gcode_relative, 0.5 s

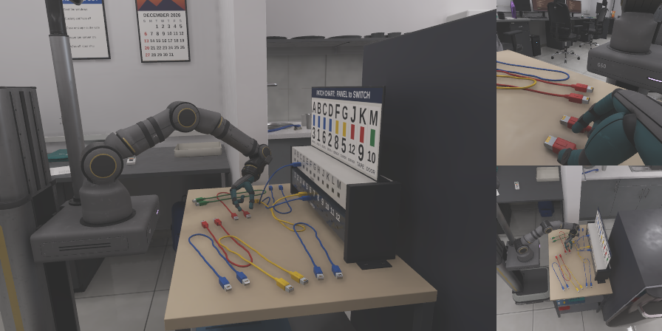R 458 43 28, 14 -64 -76, -98 -21 0, 14, tips 12 21 104, 13 58 106, 5 37 62. Base. Camera 352 -933 394, 12 97 -23, 99 -13 -3

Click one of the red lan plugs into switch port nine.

G91 G1 X1.5 Y-3.5 Z-12.1 A0.0 B0.0 C0.0 S14.8
M100 (thumb) 0.0 1.4 0.6
M100 (index) -0.9 0.1 -0.4
